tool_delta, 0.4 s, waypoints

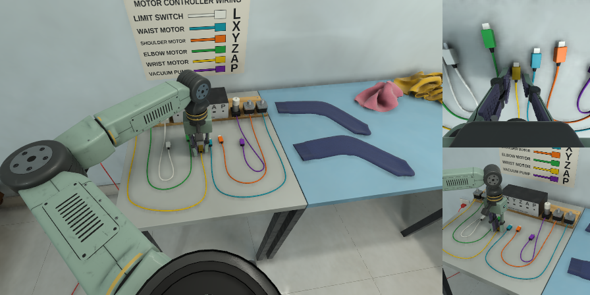R -71 561 489, 0 100 0, 99 0 12, 23. Camera 585, 0 75 66, 100 0 0

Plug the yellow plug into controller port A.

R500500502500500500477
